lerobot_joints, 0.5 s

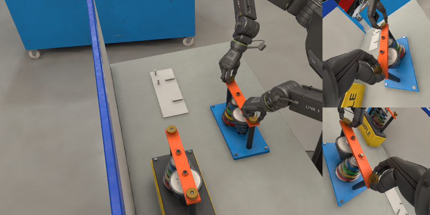R joints 123 52 -123 134 68 -49 61, 431 -111 173, 0 0 -100, 85 53 0, 22, tips 11 22 104, 20 57 105, 5 56 105, -8 34 48, -18 34 44. L joints 123 54 -124 128 92 -37 14, 431 111 174, 1 0 -100, -54 84 -1, 22, tips 17 -22 104, 20 -56 105, 5 -56 105, -8 -34 48, -18 -34 44. Torso joints 710. Base. Camera 848 862 1047, -10 -71 -70, -97 21 -8
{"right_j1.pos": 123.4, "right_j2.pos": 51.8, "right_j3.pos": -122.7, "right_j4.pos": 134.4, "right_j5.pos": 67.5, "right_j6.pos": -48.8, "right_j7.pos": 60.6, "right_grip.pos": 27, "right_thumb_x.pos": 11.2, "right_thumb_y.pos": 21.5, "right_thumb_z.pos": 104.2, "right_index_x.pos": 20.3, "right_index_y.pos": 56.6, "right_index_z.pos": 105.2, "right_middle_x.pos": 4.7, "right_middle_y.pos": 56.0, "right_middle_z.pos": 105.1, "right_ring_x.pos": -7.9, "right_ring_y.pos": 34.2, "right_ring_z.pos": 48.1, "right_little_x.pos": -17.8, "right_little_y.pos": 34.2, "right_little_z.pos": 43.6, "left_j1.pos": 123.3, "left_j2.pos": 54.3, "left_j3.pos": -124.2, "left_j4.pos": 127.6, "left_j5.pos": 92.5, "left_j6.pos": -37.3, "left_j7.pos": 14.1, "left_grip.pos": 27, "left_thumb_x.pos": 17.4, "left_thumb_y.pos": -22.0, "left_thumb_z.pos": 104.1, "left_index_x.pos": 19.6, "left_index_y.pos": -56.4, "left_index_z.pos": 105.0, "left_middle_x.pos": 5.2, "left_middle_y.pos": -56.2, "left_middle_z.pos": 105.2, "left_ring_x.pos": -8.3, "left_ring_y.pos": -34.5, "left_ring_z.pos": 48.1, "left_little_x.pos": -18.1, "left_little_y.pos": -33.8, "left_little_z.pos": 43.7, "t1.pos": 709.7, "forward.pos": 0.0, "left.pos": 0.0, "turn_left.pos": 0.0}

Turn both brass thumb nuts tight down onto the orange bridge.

{"right_j1.pos": 121.9, "right_j2.pos": 45.2, "right_j3.pos": -119.6, "right_j4.pos": 136.3, "right_j5.pos": 61.8, "right_j6.pos": -65.0, "right_j7.pos": 89.9, "right_grip.pos": 8, "right_thumb_x.pos": 16.2, "right_thumb_y.pos": 51.8, "right_thumb_z.pos": 92.1, "right_index_x.pos": 18.3, "right_index_y.pos": 40.6, "right_index_z.pos": 100.2, "right_middle_x.pos": 4.7, "right_middle_y.pos": 42.0, "right_middle_z.pos": 100.0, "right_ring_x.pos": -8.9, "right_ring_y.pos": 35.1, "right_ring_z.pos": 47.3, "right_little_x.pos": -17.8, "right_little_y.pos": 35.0, "right_little_z.pos": 42.6, "left_j1.pos": 112.1, "left_j2.pos": 54.9, "left_j3.pos": -112.6, "left_j4.pos": 118.6, "left_j5.pos": 115.1, "left_j6.pos": -45.9, "left_j7.pos": -26.9, "left_grip.pos": 7, "left_thumb_x.pos": 9.0, "left_thumb_y.pos": -49.0, "left_thumb_z.pos": 93.1, "left_index_x.pos": 18.6, "left_index_y.pos": -43.4, "left_index_z.pos": 101.0, "left_middle_x.pos": 5.2, "left_middle_y.pos": -43.7, "left_middle_z.pos": 99.7, "left_ring_x.pos": -8.2, "left_ring_y.pos": -36.2, "left_ring_z.pos": 46.5, "left_little_x.pos": -18.1, "left_little_y.pos": -34.7, "left_little_z.pos": 42.9, "t1.pos": 711.0, "forward.pos": 0.1, "left.pos": 0.0, "turn_left.pos": 0.0}
